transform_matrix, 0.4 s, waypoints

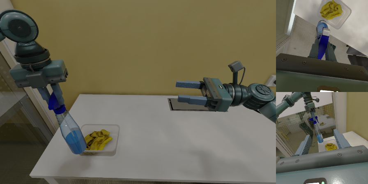R 444 -133 1164, 15 99 -1, 99 -15 0, 66. L 423 251 1141, -1 -1 -100, 27 -96 1, 19. Base. Head 0 37. Camera 117 0 1403, 80 0 -60, 0 -100 0
right matrix: 0.007 0.988 0.154 0.444 0.012 -0.154 0.988 -0.133 1.000 -0.005 -0.013 1.164; gripper: 0.066
left matrix: 0.964 0.265 -0.015 0.423 0.265 -0.964 -0.011 0.251 -0.017 0.007 -1.000 1.141; gripper: 0.019
base: 0.000 0.000 0.000
head: -0.002 0.640

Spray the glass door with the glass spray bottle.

right matrix: 0.007 0.988 0.154 0.443 0.012 -0.154 0.988 -0.133 1.000 -0.005 -0.013 1.164
left matrix: 0.964 0.267 -0.014 0.423 0.267 -0.964 -0.012 0.251 -0.017 0.008 -1.000 1.142; gripper: 0.000
base: -0.009 0.004 0.025
head: 0.000 0.640
